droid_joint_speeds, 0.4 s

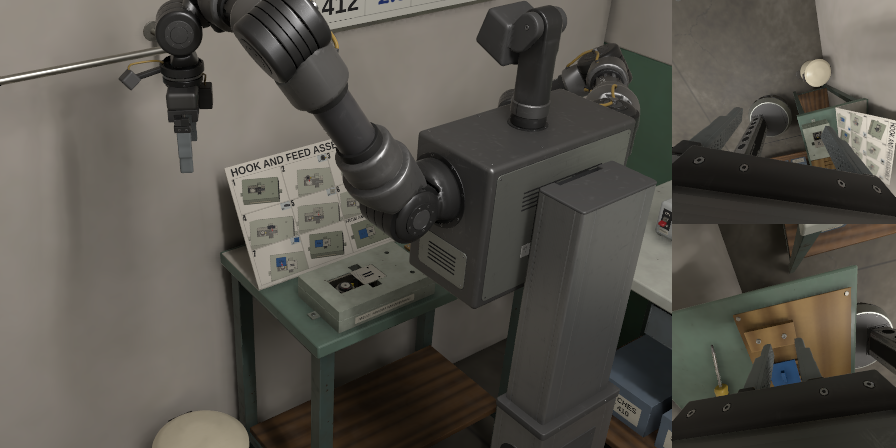R joints 90 55 -123 96 -58 -3 -138, 472 -440 70, 0 0 -100, -100 2 0, 30. L joints 3 146 3 107 -73 55 -5, 345 494 548, 0 0 -100, 86 -51 0, 110. Torso joints 820. Base. Camera -824 1043 1169, 69 -51 -52, -58 -81 2

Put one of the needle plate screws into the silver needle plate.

[-0.02, -0.01, 0.00, -0.02, 0.02, 0.00, -0.01, 0.72, 0.00, 0.00, 0.00, 0.00, 0.00, 0.00, 0.00, 0.00, 0.000, 0.000, 0.000, 0.000]
